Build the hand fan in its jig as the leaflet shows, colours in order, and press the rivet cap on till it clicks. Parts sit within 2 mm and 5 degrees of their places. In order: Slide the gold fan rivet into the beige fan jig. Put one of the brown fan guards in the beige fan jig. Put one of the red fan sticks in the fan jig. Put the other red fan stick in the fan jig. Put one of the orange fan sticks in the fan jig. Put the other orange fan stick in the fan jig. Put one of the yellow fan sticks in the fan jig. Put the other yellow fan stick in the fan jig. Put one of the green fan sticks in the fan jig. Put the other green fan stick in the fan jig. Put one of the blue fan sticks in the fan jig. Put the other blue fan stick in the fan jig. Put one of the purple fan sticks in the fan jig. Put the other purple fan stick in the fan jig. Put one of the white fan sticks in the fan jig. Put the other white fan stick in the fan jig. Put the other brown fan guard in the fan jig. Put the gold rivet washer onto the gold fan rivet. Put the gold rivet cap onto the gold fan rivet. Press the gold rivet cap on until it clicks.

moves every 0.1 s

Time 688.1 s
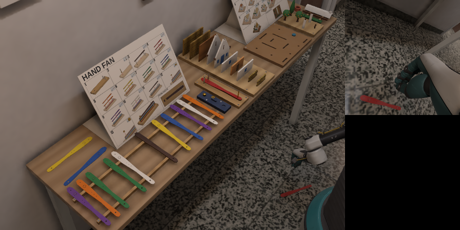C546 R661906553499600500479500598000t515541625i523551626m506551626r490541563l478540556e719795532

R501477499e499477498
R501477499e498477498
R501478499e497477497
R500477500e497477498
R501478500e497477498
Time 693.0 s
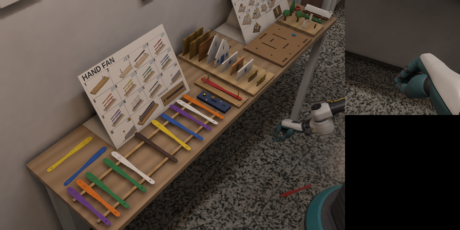C546 R620837538454588489432473568000t515541625i523551626m506551626r490541563l478540556e717746527

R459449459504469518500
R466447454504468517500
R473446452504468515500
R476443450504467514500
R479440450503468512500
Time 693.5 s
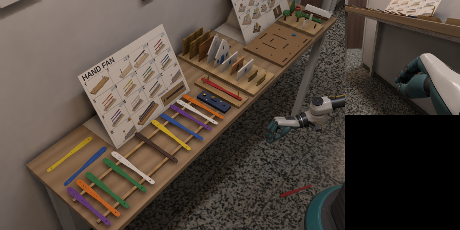C546 R604810513445575464417448519000t515541625i523551626m506551626r490541563l478540556e719746527

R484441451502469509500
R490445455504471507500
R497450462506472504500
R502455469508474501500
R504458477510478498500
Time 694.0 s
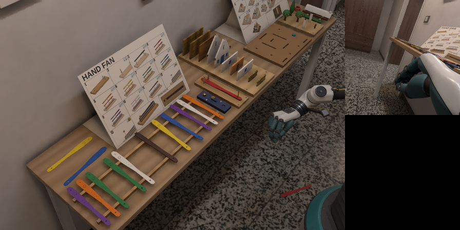C546 R601784493462576448423443473000t515541625i523551626m506551626r490541563l478540556e716746525

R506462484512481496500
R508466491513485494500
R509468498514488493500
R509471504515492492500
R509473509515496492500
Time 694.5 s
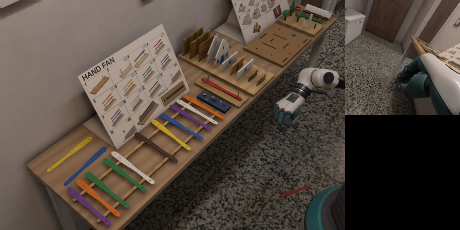C546 R606769491480590460426460446000t515541625i523551626m506551626r490541563l478540556e710746523

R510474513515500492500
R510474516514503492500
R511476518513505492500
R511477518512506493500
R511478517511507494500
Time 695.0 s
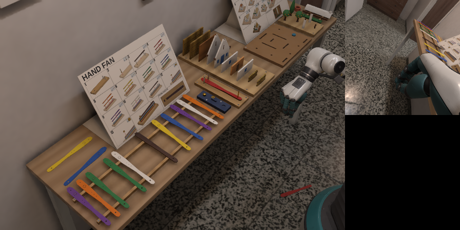C546 R612757502493599486418486444000t515541625i523551626m506551626r490541563l478540556e706745522

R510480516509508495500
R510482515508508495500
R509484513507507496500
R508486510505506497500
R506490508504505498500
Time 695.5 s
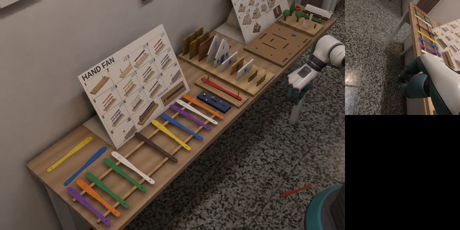C546 R617749510499600498411498455000t515541625i523551626m506551626r490541563l478540556e703745521

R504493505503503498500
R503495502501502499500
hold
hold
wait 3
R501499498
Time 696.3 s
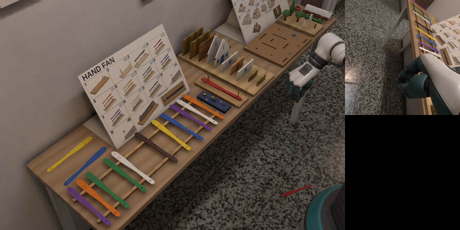C546 R618748511500600500410500457000t515541625i523551626m506551626r490541563l478540556e703745521

hold
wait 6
Rt500501500i501503501m500498499
Rt499487503i501518504m499491489
Rt500474503i498537503m498487472r500499501l501499501
Rt498454499i495545499m498491458r500500502l500500501
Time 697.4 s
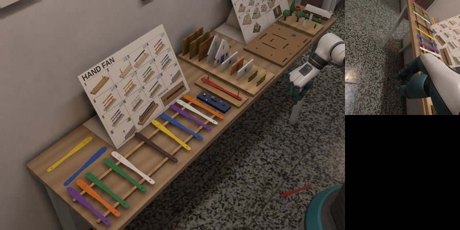C546 R618748511500600500410500457010t515530627i525568629m505542614r490541563l479540556e703745521

Rt501462497i491537495m500500463l500500502
Rt500471495m502505478r500500502l500500502
Rm502503493
Rt500493498i498504498m501502497
Rm500501498
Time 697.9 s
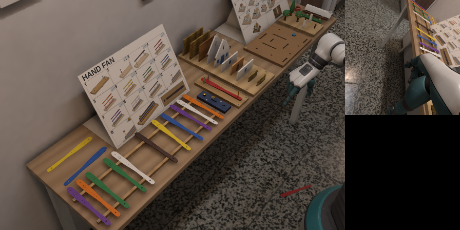C546 R618748511500600500410500457069t515489623i516603625m506542576r490541565l479539559e703745521

Rl500500501
hold
hold
B502500500
B507499500
B516497500
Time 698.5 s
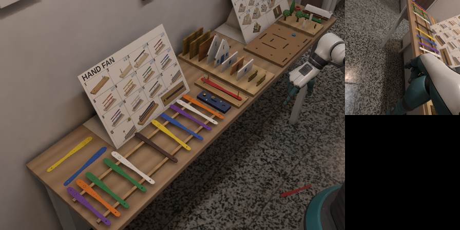C546 R617747511500600500410500457070t515487623i515601625m506543574r490541566l478539560e702745521

B526496500
B534495499
R496501499 B540494499
B544494500
B547493500
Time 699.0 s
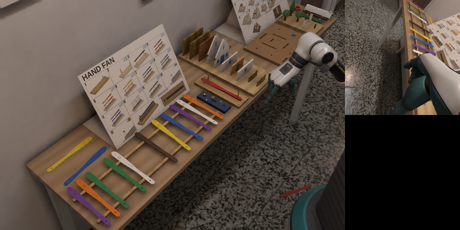C546 R598748513500600499410500457070t515487623i515601625m506543574r490541566l478539560e683745523

B548493499
B548493499
B544494499
B540494500
B534495500
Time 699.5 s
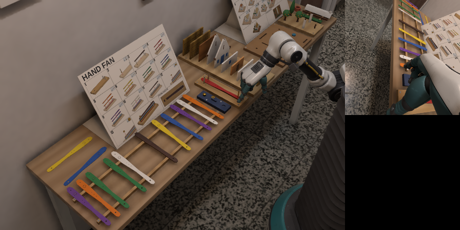C546 R573748515500600500410500457070t515487623i515601625m506543574r490541566l478539560e659745525

B527496500
B518497499
B508498500
hold
hold
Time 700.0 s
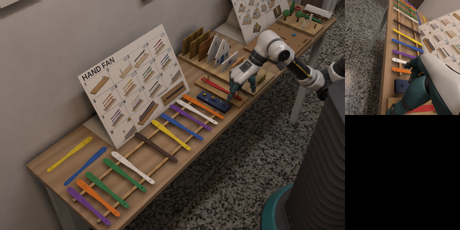C546 R565748516500600499410500457070t515487623i515601625m506543574r490541566l478539560e651745526

hold
hold
hold
hold
hold
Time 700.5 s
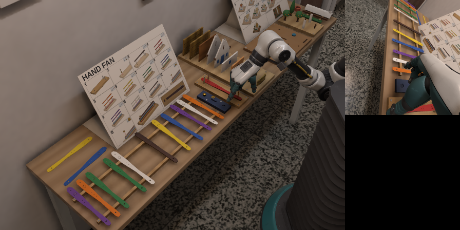C546 R565748516500600500410500457070t515487623i515601625m506543574r490541566l478539560e651745526

hold
hold
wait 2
R498500501500499500500t500507501i500498500
R495502503500498500500t500517501i500489500
R494502504500497500500t500516499i500490500
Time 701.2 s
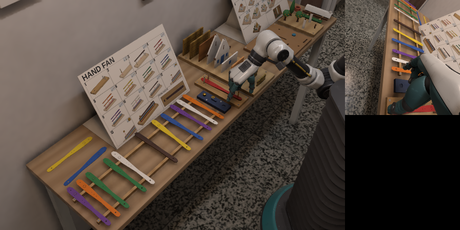C546 R564749517500600499410500455055t515499624i515593627m506543574r490541566l478539560e650745528

R494502504500497501500t500513494
R492504505500497501500t501512486i500492489
R489505506500497501500t501511485i501489483
R488506508t501512488i501490483
R487506509500498500500t501512494i501491491
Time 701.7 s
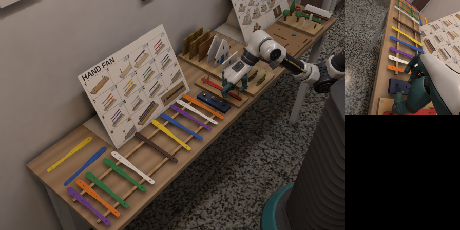C546 R559752521499600499413499451028t516518608i516578609m506543574r490541566l478539560e648743534

R485507510500497500500t501508498i501490498
R483508512500497501500i501489500
R482510513500497501500t500501500i501495500
R481510513500497501500t500501500i500499499
R481509513500497501500t499498499i500499499m500500498r500500499l501500498
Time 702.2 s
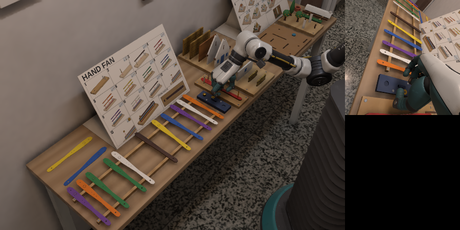C546 R549757528499600499416499446016t517525607i517568607m506543574r490541566l478539560e643739540

R482509513t500502500i500498500m500501500r500500501l501500500
R482509513500498500500t500503500
R482509512500497501500m500500501
R484508511500497501500t500500499i500498500r499500500
R487507509500497501500t500500499i500497499m500500498r500500498l500500498
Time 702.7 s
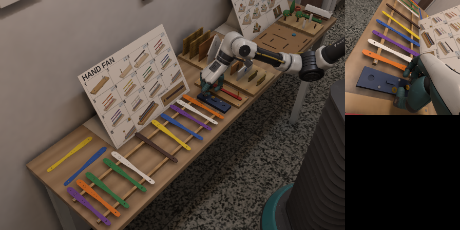C546 R540763534499600498418498442013t517526606i517566608m506543574r490540566l479539560e636735542

R488505508i500499500m501500500r500500499l500499500
R489505508500498500500t500501500i500498499m500500499r500500498l500500499
R491503507500497501500t500500501i500499500m500500501r500500501l500500501
R494502505500497501500t500501500m500500499r500500499l500500499
R496501503500497501500t501501501i500501501m500500501r500500501l500500501
